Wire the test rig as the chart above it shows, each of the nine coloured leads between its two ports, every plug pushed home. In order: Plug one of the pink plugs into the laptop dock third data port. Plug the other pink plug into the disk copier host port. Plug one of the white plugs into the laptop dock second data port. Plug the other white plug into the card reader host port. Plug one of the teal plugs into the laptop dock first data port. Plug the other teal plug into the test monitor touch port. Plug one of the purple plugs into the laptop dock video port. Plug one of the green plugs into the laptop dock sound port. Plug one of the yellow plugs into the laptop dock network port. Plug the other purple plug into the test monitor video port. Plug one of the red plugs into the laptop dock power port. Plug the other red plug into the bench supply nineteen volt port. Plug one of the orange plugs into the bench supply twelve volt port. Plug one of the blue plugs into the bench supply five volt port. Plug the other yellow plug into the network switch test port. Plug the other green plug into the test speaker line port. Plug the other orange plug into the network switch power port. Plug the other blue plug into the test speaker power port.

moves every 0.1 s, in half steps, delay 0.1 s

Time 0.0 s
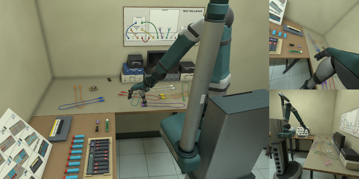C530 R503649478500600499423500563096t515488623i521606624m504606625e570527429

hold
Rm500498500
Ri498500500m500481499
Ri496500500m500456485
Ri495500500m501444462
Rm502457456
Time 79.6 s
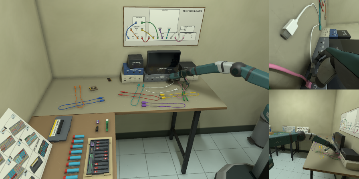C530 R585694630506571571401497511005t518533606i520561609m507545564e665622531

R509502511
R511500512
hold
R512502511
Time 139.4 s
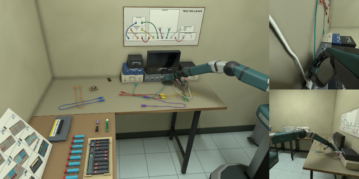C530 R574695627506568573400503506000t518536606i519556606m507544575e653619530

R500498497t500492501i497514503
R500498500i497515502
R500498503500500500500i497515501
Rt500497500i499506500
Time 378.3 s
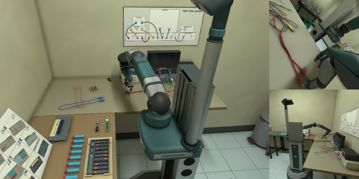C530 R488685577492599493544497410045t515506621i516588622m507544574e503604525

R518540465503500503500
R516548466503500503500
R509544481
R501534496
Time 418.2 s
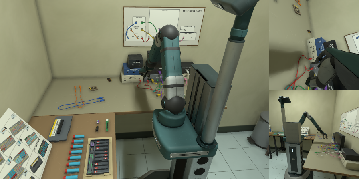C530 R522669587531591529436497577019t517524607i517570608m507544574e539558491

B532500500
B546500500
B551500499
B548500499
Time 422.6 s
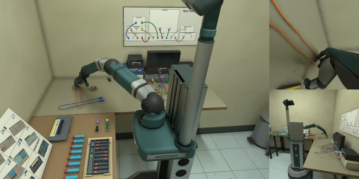C530 R393695598518583553402514513044t515506620i515587621m507544574e466611509

R477500493500496500500
R465500491500496500500
R461496490500496500500
R465490491500496500500
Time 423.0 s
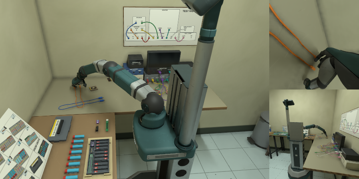C530 R387696597517583553402514510044t515506620i515587621m507544574e464615509

R483472495
R501460501501502501500t500502498i500496495
R511466515502508510500t501510490i502488487
R510484525503514518500t501512486
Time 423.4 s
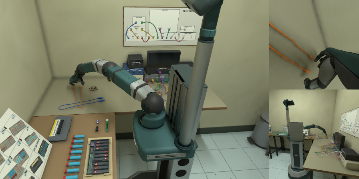C530 R385690596516583553401513510042t515507619i515584618m507544574e463615508

R506496532503518521500t501510489i501491492
R506496532503518521500t501508494i501492498
R506498521502512515500t501510498i500494499
Ri501495500
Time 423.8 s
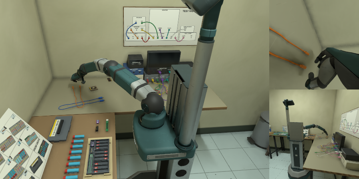C530 R386689602511584553402498522022t517521607i517571608m507544574e465613509

Rt500501500i500499499
Rt500497500i501497499m500500499
Rt500499500i500497500m499500500
Rt500503500
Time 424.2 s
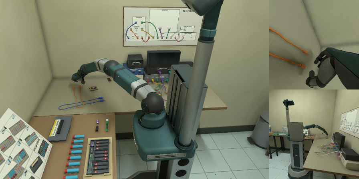C530 R386689603510584553403497523017t517524606i517567607m507544574e465613509

Rm500500501
Rt500502499i500497499m501500500
R500512500t500502500i500499500
R501538499t500501499i500498499
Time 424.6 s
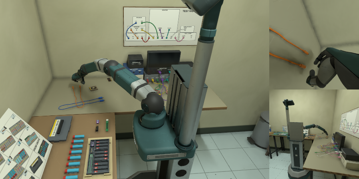C530 R386689603510584554403497523012t517527606i518565607m507543574e465613509

R501556499t501501500i500501500m499500500
R500556497
R500538497
R501518499
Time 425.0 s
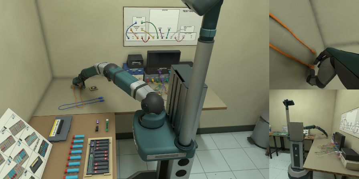C530 R386699602510584553403497523011t518529606i518565607m506543574e464619510

R500506500
Rt500499501
hold
Rt500504501i500496501
hold
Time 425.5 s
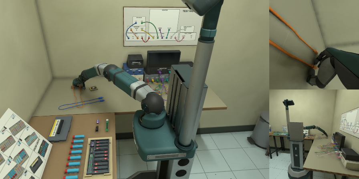C530 R386700602510584553403497523011t518528606i518565607m506543574e464620510

Ri500495500
Rt501503500i501495500
Ri501494500
Rt500499500
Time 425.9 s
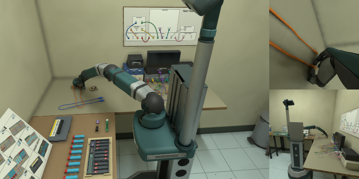C530 R386700602510584554403497523005t517532607i518561608m506543574e464620510

Rt500497500i501494500
Rt500500499i500498498
Rt500504498i500496497m500500498
Rm501500497
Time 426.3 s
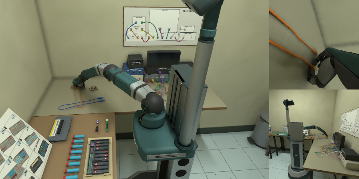C530 R386700602510584554403497523004t518531606i519557608m506543574e464620510

R503502497494502500500
R502500491486510504500t500502500i500498499m500500497
R503502484475520507500i500498500m500500497
R503502479467530511500t500500501m500500497
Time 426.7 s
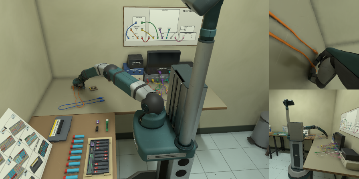C530 R386700601511586550403497526001t518534605i519557607m507543571e464620510

R503502479465534512500
R502504486471532512500t500501500i500497499
R501504496481524510500
R501502499490512505500t501502499
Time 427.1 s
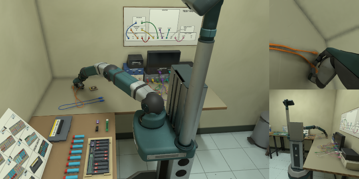C530 R387701597511596527411497546001t517534606i519556608m507543568e464621511

Ri501496499m500501499
Rt501503499
Rm500501499
Rm500500499
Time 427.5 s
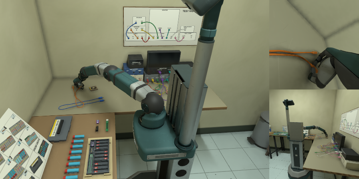C530 R387701596510597522414497551001t518534606i519556608m507544567e464622511

R500504500t501508496i501492495
Rt502514493i503487492
R500488500t502516491i503485490m500500498
R501466499t502517491i503484490
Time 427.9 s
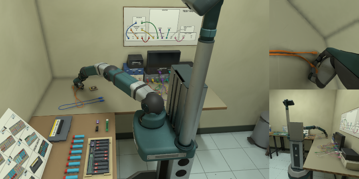C530 R387701596510597522414497551000t518535606i519555608m507544566e464622511

R508448485t501514493i503486492m500501497
R518442468499500501500t501510495i502490494
R532448443t500507496i501492495m500501498
R542456425497500500500t501509495i502490494
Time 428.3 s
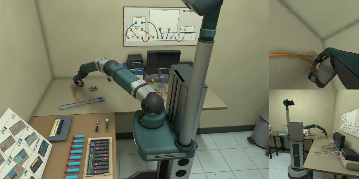C530 R389692593510597522414497551000t518535606i519555608m507545563e466610509

R555464420496502502500t501511494i501489492
R566470425496504502500t501513493i501487491
R580476440497506500500t502514492i498487490
R592482456497508500500t503515491i499485489
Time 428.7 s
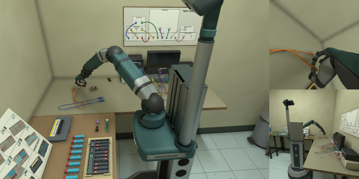C530 R399685578509597521415496552000t517536606i523555608m507545562e472587500

R600488474496512499500i502484489
R603494489497514497500
R606498501499514499500
R607500506499516499500
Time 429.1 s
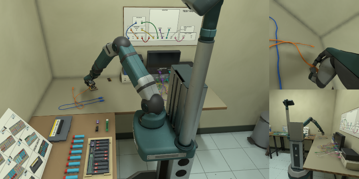C530 R418682571510598519419497558000t517536605i519555608m507545562e482574495

R594500506499514499500
R577500507499512499500
R549500506t503515492
R523500504500504500500t503514493i503486490
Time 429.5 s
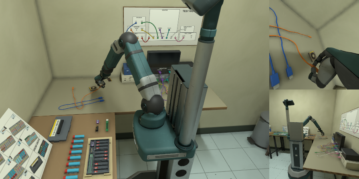C530 R437682571512598517425497566000t517536605i519555608m507545562e490568494

Rt503509496i503490493
Rt503506498i502492495
Rt502506497
Rt501507497
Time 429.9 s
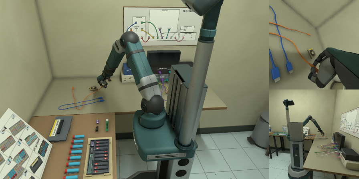C530 R440682572512598517426497568000t518535606i519555608m507545562e491568494

hold
hold
hold
R503500503500498497500
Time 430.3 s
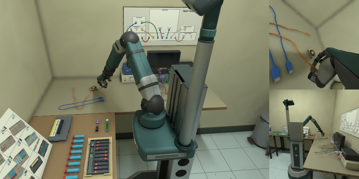C530 R440682572512598517426497568000t518535606i520555608m507545562e491568494

R522502511499490486500
R547504525498482475500
R573506538498472463500
R591506545495466458500
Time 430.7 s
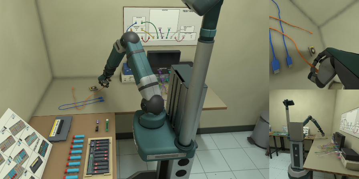C530 R445682574520596517422505563000t518535606i520555608m507545562e492568495

R598506549490462457500t501509496i501491494
R601504552489460458500t501511495i501489493
R604500552486458461500t501512494i501488492
R605498553484456464500t502514493i501486490
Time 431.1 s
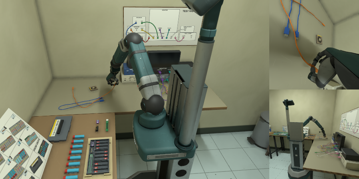C530 R464683584542588521414532540000t518535606i521555608m507545562e496571502

R604498555481456470500t502515491i502485489
R603500556480458474500t502516491i503484489
R596504558482466481500t502516491
R586508560485476487500
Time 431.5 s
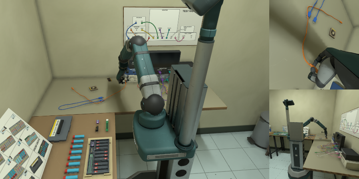C530 R485683595554580525416554507000t518536606i519555608m507545562e502578510

R575514561491488492500
R562520560496500496500
R552522556499506499500
R540522549500506500500
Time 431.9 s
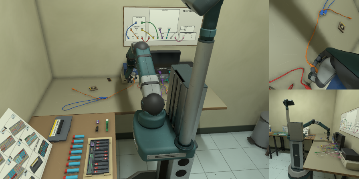C530 R501685607557579524420560494000t519536606i519555608m507545562e508589520

R523514528
R509504511t502514492i503486490
Rt501510495i502489493
Rt500506497i501493495
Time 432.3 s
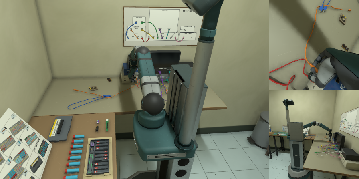C530 R506688613558579522420560496000t519536606i519555608m507545562e510597524

hold
hold
hold
hold
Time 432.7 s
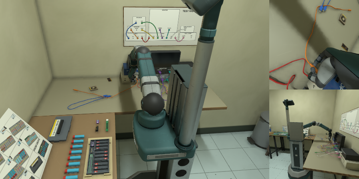C530 R506688613558579523420560496000t519535606i519555608m507545562e510597524

B494500500
B482500500
R503500500 B465500500
B452500500
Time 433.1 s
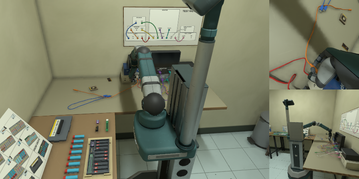C530 R509688614558578523420560496000t519535606i519555608m507545562e513597525

B445500500
B445500500
B451500500
B463500500
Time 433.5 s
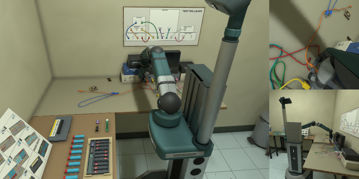C530 R530688616558579523420560497000t519535606i519555608m507545562e534597527

B479500500
hold
hold
R499500499500502500500
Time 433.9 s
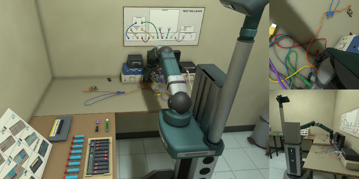C530 R540688617557579523420560497000t519535606i519555608m507545562e544597528

hold
R501500501500500500500
hold
R500500500
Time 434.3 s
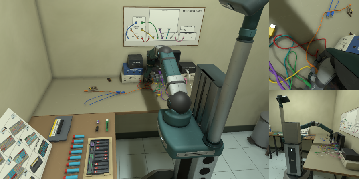C530 R540688617558579522420560497000t519535606i519555608m507545562e544597528

hold
hold
hold
hold
R479498487
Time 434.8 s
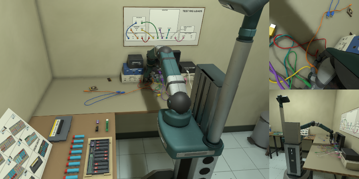C530 R540688617558579522420560497000t519535606i519555608m507545562e544597528

R456494474
R431492460499500501500
R418490454499498501500
R409492455499498501500
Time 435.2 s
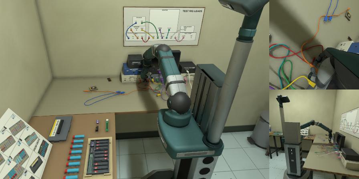C530 R530687611557579522419559496000t518535606i519555608m507545562e540593525

R408492462499498501500
R416500490499498501500
R427508519
R449514540
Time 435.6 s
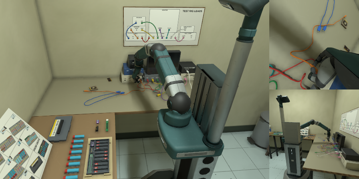C530 R512686606555580523419558495000t518535606i519555608m507545562e532591522

R467514543t500509496i502490494
R485508529500498500500t500510495i502489493
Rt501512494i503487492
Rt502513493i503486490
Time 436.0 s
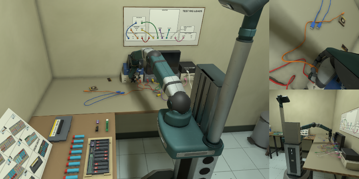C530 R506689614555580523419558493000t517535606i521555608m507545562e528603527

R501500499t501510496i500490493
Rt501506498i501492495
hold
hold
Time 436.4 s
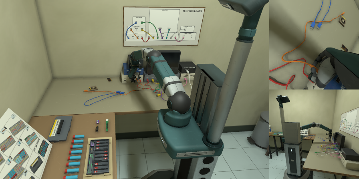C530 R506689613555580523419558494000t517535606i519555608m507545562e528603527

R495510506
R491522510
R488530513
R490528515
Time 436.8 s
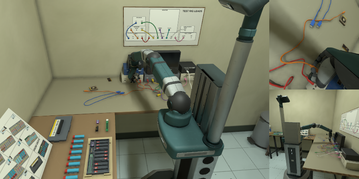C530 R505691615555580523419558493000t517535606i519555608m507545562e528606528

R490526515t502508497i502491494
R488526513t502507497i502492494
R492518509
Rt501508497i502491494
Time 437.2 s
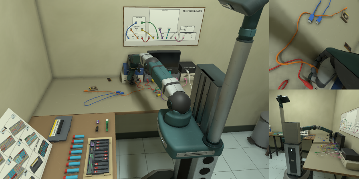C530 R503697618555580523419558493000t518535606i519555608m507545562e526616530

Rt501507497i501492494
hold
hold
hold
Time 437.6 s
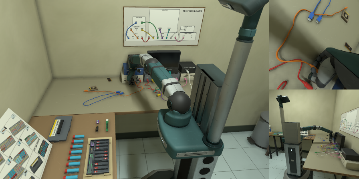C530 R503697618555580523419558493000t517535606i519555608m507545562e526617530

R500500503
R499500507
R499500507500502500500
R499498507
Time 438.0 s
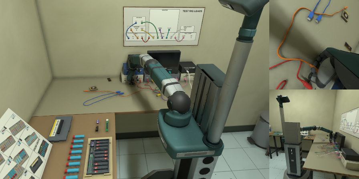C530 R503697619555580523419558494000t517535606i519555608m507545562e526619530

R499498507
R499498507
R501498508i502491494
R501498508t500509496i502490493
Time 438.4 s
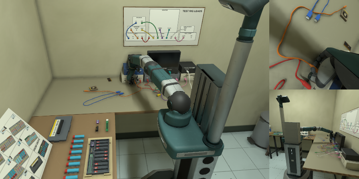C530 R503697620555580522418558494000t519535606i519555608m507545562e526622531

R501498508t500511495i503488492
Rt500514493
Rt500515491i501487491
Rt499516491i503485490
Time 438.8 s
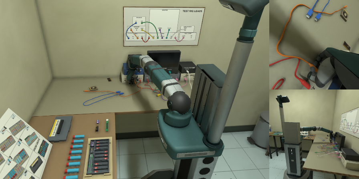C530 R502697620554580525418557494000t521536606i519555608m507545562e526622531

hold
R499498499t499516491
R499500492i503485489
R501500487
